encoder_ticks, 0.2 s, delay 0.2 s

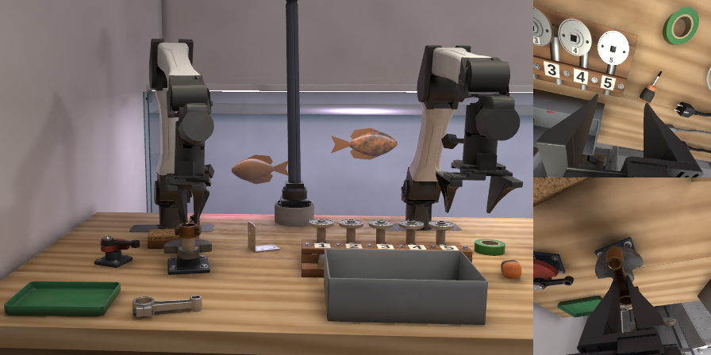R joints 15 0 112 52 95 17, 347 -228 84, 28 -2 -96, 6 100 0, 16. L joints 0 25 72 83 89 -2, 399 297 128, 0 -1 -100, 4 100 -1, 75. Camera 1541 -118 387, -98 3 -17, 3 100 0
2213,2051,3325,2638,3131,2246,16,2053,2337,2866,2991,3066,2026,75

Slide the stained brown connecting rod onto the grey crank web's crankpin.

2212,2058,3329,2631,3131,2246,6,2053,2337,2866,2991,3066,2026,75
